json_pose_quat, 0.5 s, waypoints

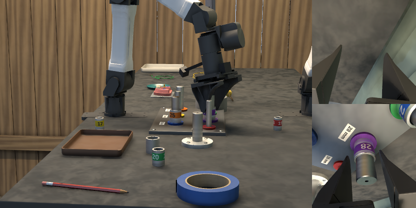R 187 -25 49, 18 19 -97, -70 71 1, 53. L 397 296 112, -1 -1 -100, -3 100 -1, 75. Camera 1617 -162 349, -98 -1 -20, -1 100 0
{"right": {"position": [0.187, -0.025, 0.049], "rotation": [0.119, -0.376, 0.917, 0.054], "gripper": 0.053}, "left": {"position": [0.397, 0.296, 0.112], "rotation": [0.005, 0.015, -1.000, 0.004], "gripper": 0.075}}

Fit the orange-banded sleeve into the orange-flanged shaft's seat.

{"right": {"position": [0.198, -0.054, 0.123], "rotation": [0.119, -0.376, 0.918, 0.050], "gripper": 0.050}}
